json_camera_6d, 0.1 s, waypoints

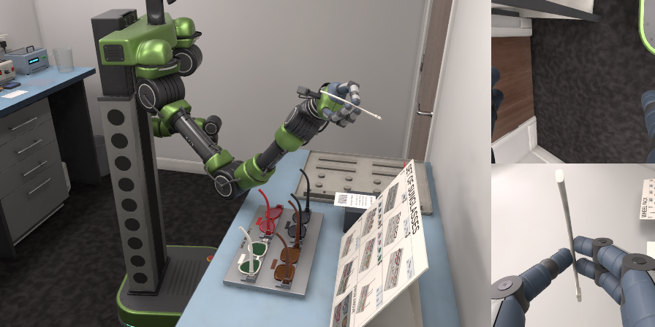R 222 -120 938, 21 21 -95, -40 91 11, 0, tips 0 -8 145, 12 8 147, -12 8 146. L -86 47 2061, 51 84 19, -80 38 47, 126, tips 0 75 145, 12 -74 147, -12 -74 147. Base. Camera 1652, -2 -90 -44
{"right": {"position": [0.222, -0.120, 0.938], "rotation": [-0.891, -0.359, -0.278, -0.401, 0.909, 0.112], "gripper": 0.000, "thumb": [0.000, -0.008, 0.145], "index": [0.012, 0.008, 0.147], "middle": [-0.012, 0.008, 0.146]}, "left": {"position": [-0.086, 0.047, 2.061], "rotation": [-0.321, 0.395, -0.861, -0.797, 0.378, 0.471], "gripper": 0.126, "thumb": [0.000, 0.075, 0.145], "index": [0.012, -0.074, 0.147], "middle": [-0.012, -0.074, 0.147]}, "base": [0.000, 0.000, 0.000]}

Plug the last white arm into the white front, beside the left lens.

{"right": {"position": [0.127, -0.082, 0.920], "rotation": [-0.783, -0.437, -0.442, -0.348, 0.898, -0.271], "gripper": 0.000, "thumb": [0.000, 0.000, 0.142], "index": [0.012, 0.001, 0.144], "middle": [-0.012, 0.001, 0.143]}, "left": {"position": [-0.086, 0.047, 2.061], "rotation": [-0.318, 0.399, -0.860, -0.799, 0.376, 0.470], "gripper": 0.126, "thumb": [0.000, 0.075, 0.145], "index": [0.012, -0.074, 0.147], "middle": [-0.012, -0.074, 0.147]}, "base": [0.000, 0.000, -0.001]}
